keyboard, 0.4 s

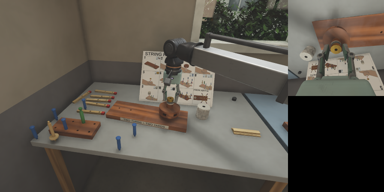R 124 365 629, 0 100 0, -94 0 33, 40. Base. Camera 494, 0 49 87, 100 0 0

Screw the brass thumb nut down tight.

> q13 x12
